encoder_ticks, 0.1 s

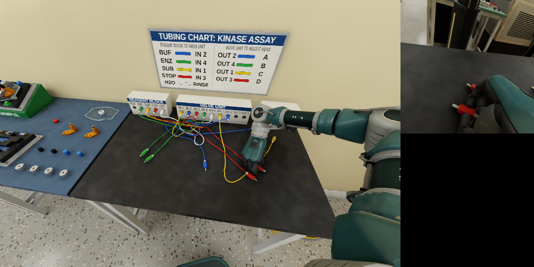R joints 96 60 -121 88 -52 91 76, 386 -307 -5, -27 -18 -95, -62 78 3, 1, tips 19 34 105, 19 57 107, 6 43 73, -10 41 65, -21 39 59. Torso joints 655. Base. Head -12 46. Camera 132 -21 527, 68 -14 -72, -20 -98 0
3138,2729,666,3049,1454,3084,2913,1,19,34,105,19,57,107,6,43,73,-10,41,65,-21,39,59,655,0,0,2048,1916,2572

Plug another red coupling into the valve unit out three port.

3135,2728,665,3047,1456,3083,2910,0,21,54,94,23,39,95,6,43,70,-10,41,62,-20,39,56,655,0,0,2048,1916,2572
